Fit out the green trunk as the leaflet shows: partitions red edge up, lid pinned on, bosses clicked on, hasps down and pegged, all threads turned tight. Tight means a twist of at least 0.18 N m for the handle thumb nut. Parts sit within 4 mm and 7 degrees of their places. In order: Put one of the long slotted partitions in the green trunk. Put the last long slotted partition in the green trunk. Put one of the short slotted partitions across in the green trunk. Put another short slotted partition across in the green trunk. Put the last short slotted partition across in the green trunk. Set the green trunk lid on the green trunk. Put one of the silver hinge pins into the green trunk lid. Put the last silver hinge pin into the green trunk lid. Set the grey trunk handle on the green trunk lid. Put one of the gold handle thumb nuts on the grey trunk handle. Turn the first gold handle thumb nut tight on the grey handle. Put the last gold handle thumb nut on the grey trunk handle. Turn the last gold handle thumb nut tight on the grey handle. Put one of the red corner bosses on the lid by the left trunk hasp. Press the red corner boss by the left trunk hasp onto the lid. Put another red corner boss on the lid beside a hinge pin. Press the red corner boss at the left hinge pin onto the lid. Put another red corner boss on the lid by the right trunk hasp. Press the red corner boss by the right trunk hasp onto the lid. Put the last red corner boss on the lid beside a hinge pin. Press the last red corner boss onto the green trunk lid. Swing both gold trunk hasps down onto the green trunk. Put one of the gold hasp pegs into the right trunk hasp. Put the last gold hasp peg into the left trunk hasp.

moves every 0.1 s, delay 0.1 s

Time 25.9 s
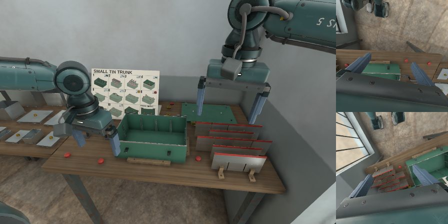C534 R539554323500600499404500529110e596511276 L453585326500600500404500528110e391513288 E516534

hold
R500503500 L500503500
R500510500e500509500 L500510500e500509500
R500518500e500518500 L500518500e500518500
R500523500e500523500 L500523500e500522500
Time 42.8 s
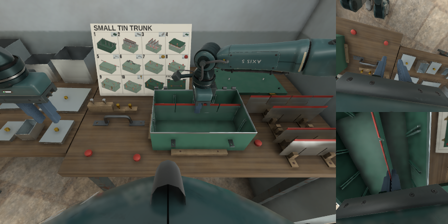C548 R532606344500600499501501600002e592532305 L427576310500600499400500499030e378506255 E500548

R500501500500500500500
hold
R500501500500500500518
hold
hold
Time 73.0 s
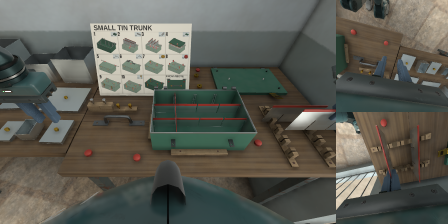C548 R621581318500600499498501600001e638535245 L427576310500600499400500499030e378507255 E500548

R460477509500478500500e494488523
R450493511499471500500
R445499512499468500500
R444501512500468501500
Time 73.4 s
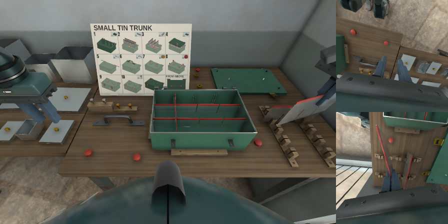C548 R603572322501600499462502593001e636530254 L427576310500600499400500499030e378506255 E500548

R445501512500469501500
R445500512500469501500
R445500511500469501500e479490536
R445500511500468500500e475490537
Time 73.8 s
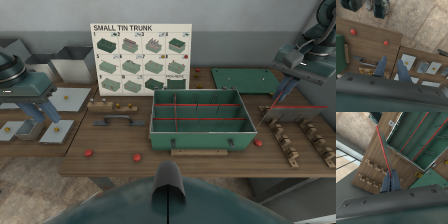C548 R578572327500600499424501565001e629527270 L427576310500600499400500499030e378506255 E500548

R445499512501469500500e471491537
R445500512500469501500e469493535
R445500511500469501500
R446500511500469501500
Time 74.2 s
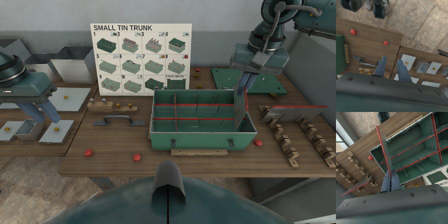C548 R554572332500600499402501522001e616523287 L427576310500600499400500499030e378506255 E500548

R448500511500470501500
R453501510501473500500
R469505506501482500500
R485510503500491500500
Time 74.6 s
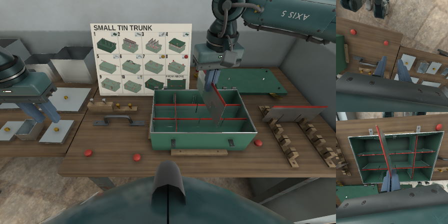C548 R533573336501600499402501479001e600522300 L427576310500600499400500499030e378506255 E500548

R496508502500497501500
hold
R500500499
hold
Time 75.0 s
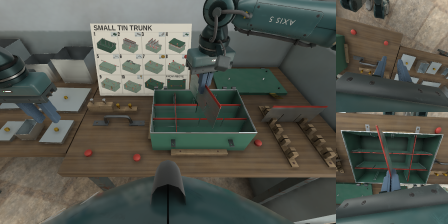C548 R531575337500600499403500474001e597524302 L427576310500600499400500499030e378506255 E500548

hold
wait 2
R500501500
R500502500501500500500
R500504500
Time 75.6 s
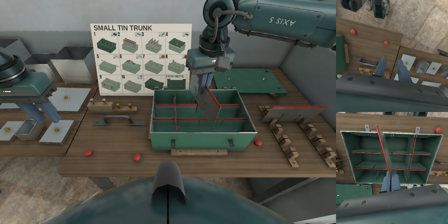C548 R531575337500600499403500475001e597524302 L427576310500600499400500499030e378506255 E500548

R500505500
R500506500
R500506500500501500500
R500505500500508500500
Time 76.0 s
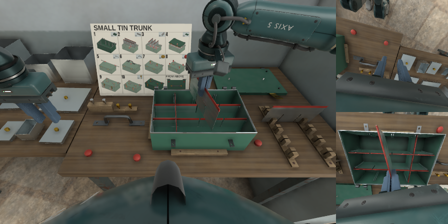C548 R531578337500600500403500475001e597525302 L427576310500600499400500499030e378506255 E500548

R501503500500515500500e501497499
R501503500500517500500
R501502500500515500500
R500503500500509500500
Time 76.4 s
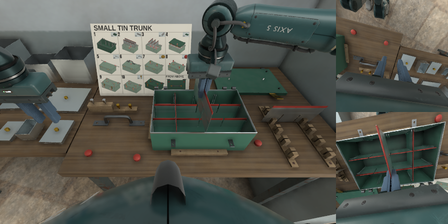C548 R531580337500600500400500495001e597525302 L427576310500600499400500499030e378506255 E500548

R500504500
R500506500
R500507500
R500509500
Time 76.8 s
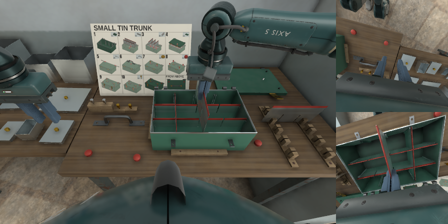C548 R531582337500600500400500500001e597525302 L427576310500600499400500499030e378506255 E500548

R500509500
R500505500
hold
hold
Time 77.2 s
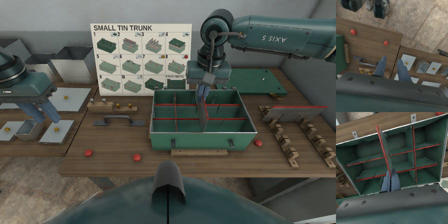C548 R531585337500600500400500500001e597527302 L427576310500600499400500499030e378506255 E500548

R500508500
R500516500
R500519500
R500516500
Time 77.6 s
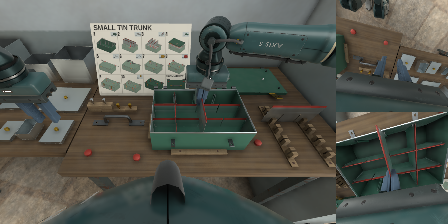C548 R531589337500600500400500500001e597529302 L427576310500600499400500499030e378506255 E500548

R500513500
R500510500
R500506500
hold
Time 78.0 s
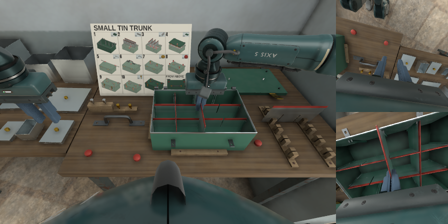C548 R531595337500600500400500500001e597532302 L427576310500600499400500499030e378506255 E500548

hold
hold
R500508500
R500517500
R500519499
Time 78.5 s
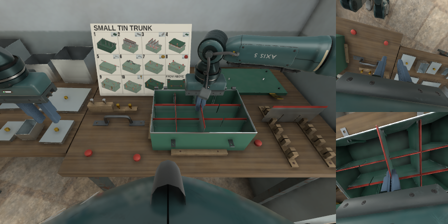C548 R531596337500600500400500500001e597533303 L427576310500600499400500499030e378506255 E500548

R500516499
R500513500
R500511500
hold
